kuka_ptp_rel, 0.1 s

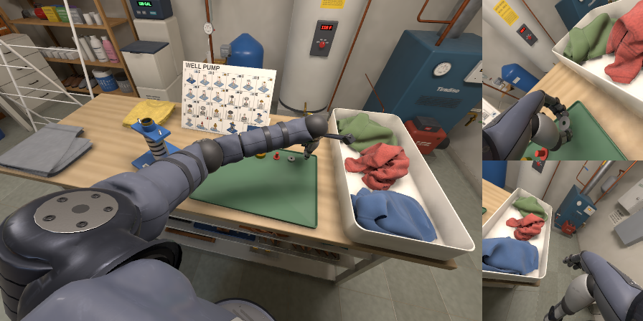R joints -21 123 22 116 89 -47 49, 517 -325 273, 0 0 -100, 100 0 0, 96, tips 15 -12 123, 21 106 124, 4 106 125, -13 107 122, -28 104 102. L joints 59 22 -58 75 26 -78 57, 689 144 65, 1 0 -100, -97 -24 -1, 22, tips 15 -27 124, 23 -64 125, 7 -64 125, -10 -40 60, -21 -39 55. Torso joints 714. Base. Head 36 47. Camera 115 46 585, 55 40 -73, 59 -81 0

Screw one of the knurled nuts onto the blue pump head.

L: PTP_REL {A1 -0.23, A2 2.65, A3 1.30, A4 4.27, A5 0.96, A6 -2.96, A7 0.69}
L: GRIP(6.8)
L: SET_thumb({thumb_x 0.0, thumb_y -1.0, thumb_z -0.2})
L: SET_middle({middle_x -0.7, middle_y 1.4, middle_z -0.5})
